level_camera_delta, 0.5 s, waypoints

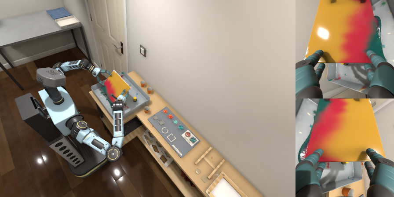R -136 996 763, 0 57 82, 58 -67 47, 100, tips 19 -58 131, 19 58 131, -19 59 132, -19 -58 131. L -292 996 956, 80 57 -17, -58 67 -47, 100, tips 19 58 131, 19 -58 131, -19 -58 131, -19 58 131. Base. Camera 1174, 6 79 60, 100 -8 0

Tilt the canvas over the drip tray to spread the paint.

R496500505501499501500t500501500i500500500m500496500r500504502 L503501495499501499501i500500500m500503501r500496501 B500500500
